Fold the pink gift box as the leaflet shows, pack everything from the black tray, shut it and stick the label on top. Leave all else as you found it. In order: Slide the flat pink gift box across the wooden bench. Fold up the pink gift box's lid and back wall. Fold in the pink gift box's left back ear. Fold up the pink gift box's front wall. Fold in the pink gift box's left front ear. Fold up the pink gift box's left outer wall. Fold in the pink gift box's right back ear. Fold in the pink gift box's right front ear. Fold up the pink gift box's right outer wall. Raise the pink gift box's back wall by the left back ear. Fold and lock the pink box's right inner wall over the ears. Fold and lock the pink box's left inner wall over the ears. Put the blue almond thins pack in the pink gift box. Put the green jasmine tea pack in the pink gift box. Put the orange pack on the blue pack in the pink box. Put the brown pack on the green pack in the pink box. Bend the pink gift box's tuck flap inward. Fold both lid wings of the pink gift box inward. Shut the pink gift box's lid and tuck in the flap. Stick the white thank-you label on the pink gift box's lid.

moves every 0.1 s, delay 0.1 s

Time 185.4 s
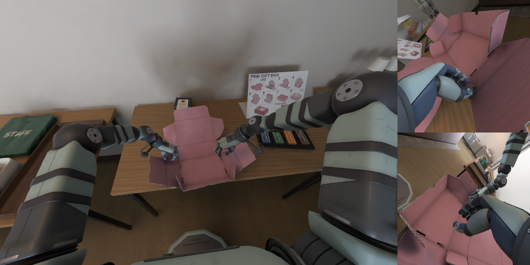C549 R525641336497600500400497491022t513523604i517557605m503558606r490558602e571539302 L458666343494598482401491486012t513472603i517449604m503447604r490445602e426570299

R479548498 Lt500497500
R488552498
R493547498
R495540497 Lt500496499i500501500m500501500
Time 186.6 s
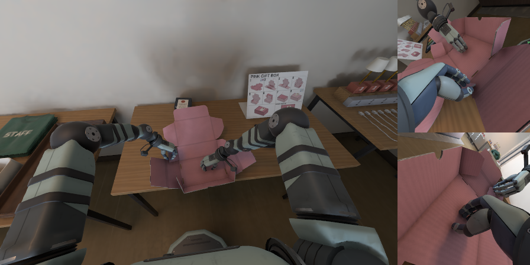C549 R513678336500600500400500491025t513520604i517558605m503558605r490558602e558569315 L459662344494598482401491486012t513472604i517448605m503446605r490444602e426567299

Rt499501500 L501473502r500495500
Rm500500499 L501476502t500504500m500498500
L501485501
Rt499500501 L500493500
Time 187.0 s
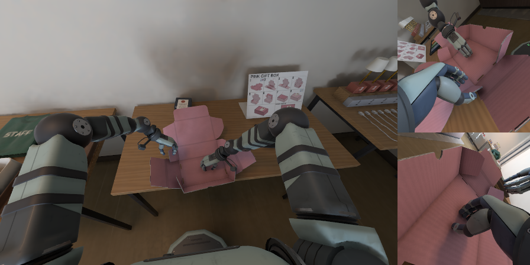C549 R513678336500600500400500491025t513520604i517558605m503558605r490558602e557569315 L459652345494598482401491486035t512484604i517436606m503437606r490436602e426560298

Rt499504500i500498500m500499500
Rt500510498i500495499m500497500
R501505498500500501500t499500500i501500500m500501501
Rm500501501
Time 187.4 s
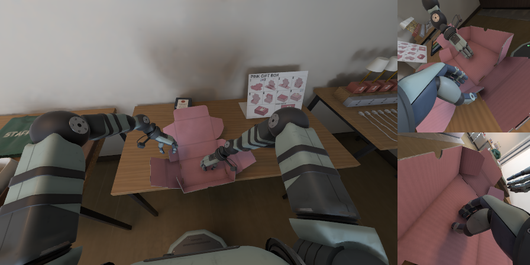C549 R513678336500600500400500491022t514522604i517556605m503556605r490558602e557569315 L459650345494598482401491486036t512485604i517436606m503437606r490436602e425558298

Rt498499501i500503501
hold
Rm500501500
R500500500500500500500t498500500
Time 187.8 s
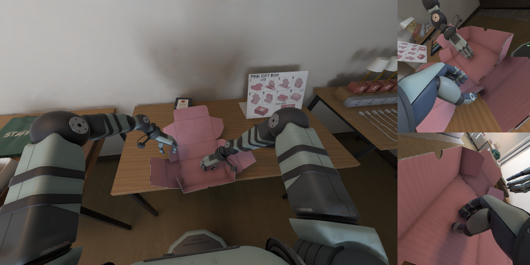C549 R513678336500600500400500491024t514520605i518558605m503557605r490558602e558569315 L459650345494598482401491486036t512485604i517436606m503437606r490436602e426558298

hold
R500500500t498500500
hold
Rt498501500
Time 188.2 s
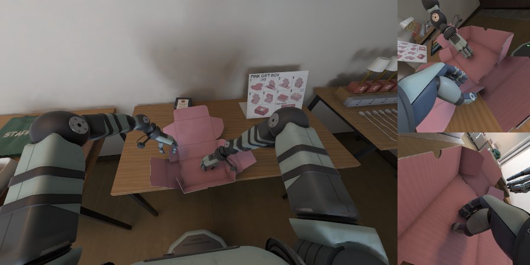C549 R513677335500600500400500491025t513520605i517558606m503558605r490558602e557569314 L459650344494598482401491486036t512485604i517436606m503437606r490436602e426558297

R501501499
R502504499 L501500499
R502506499
R500500499 L500500499
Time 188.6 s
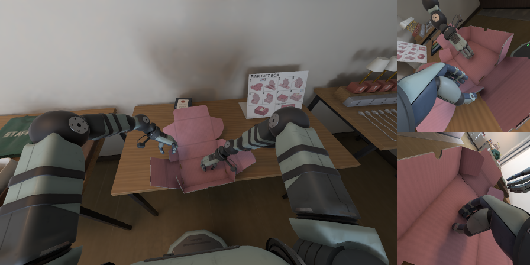C549 R513678336500600500400500491024t512521605i517558606m503558605r490558602e558569315 L459650344494598482401491486036t512485604i517436606m503437606r490436602e426558297

hold
hold
Rt500501500
hold
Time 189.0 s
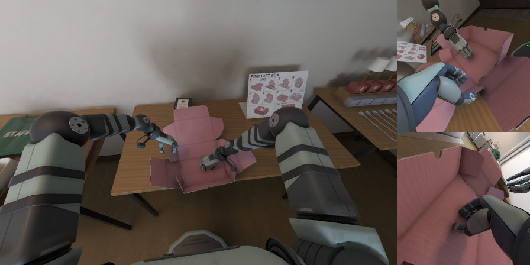C549 R513677335500600500400500491024t512521605i517558606m503558605r490558602e557569314 L459650344494598482401491486036t512485604i517436606m503437606r490436602e426558297

hold
R501502499t501500500
R502506499 L501500499
R502507499
hold
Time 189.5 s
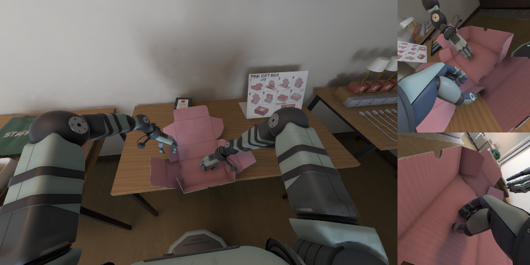C549 R513678336500600500400500491024t513521604i517558606m503558605r490558602e557569315 L459650344494598482401491486036t512485604i517436606m503437606r490436602e426558297

hold
hold
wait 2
L501499501
Ri500499500
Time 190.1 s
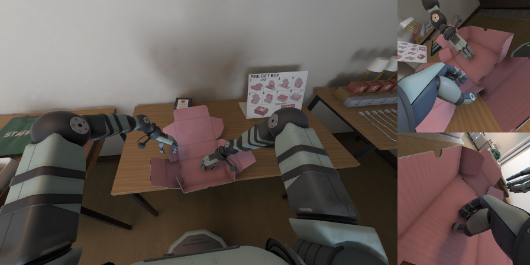C549 R513678336500600500400500491024t513521604i518558605m503558605r490558602e557569315 L459650345494598482401491486036t512485604i517436606m503437606r490436602e426559298

hold
hold
L497502502501498494500t500502500i500499500m500498500r500498500
L494503505501496488500t500503500i500497500m500497500r500497500
